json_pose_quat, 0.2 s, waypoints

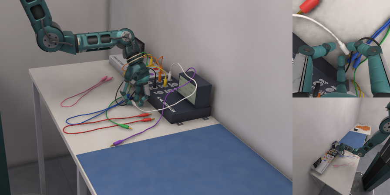R 403 -260 14, 2 3 -100, -2 100 3, 29, tips 0 -23 152, 20 11 152, -20 11 152. Base. Camera -589 -1072 677, 71 54 -45, 63 -77 6
{"arm": {"position": [0.403, -0.260, 0.014], "rotation": [0.012, -0.012, 1.000, 0.016], "gripper": 0.029, "thumb": [0.000, -0.023, 0.152], "index": [0.020, 0.011, 0.152], "middle": [-0.020, 0.011, 0.152]}, "base": [0.000, 0.000, 0.000]}

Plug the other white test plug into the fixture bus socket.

{"arm": {"position": [0.401, -0.257, 0.008], "rotation": [0.014, -0.012, 1.000, 0.023], "gripper": 0.000, "thumb": [0.000, -0.015, 0.150], "index": [0.010, 0.006, 0.148], "middle": [-0.010, 0.006, 0.148]}}
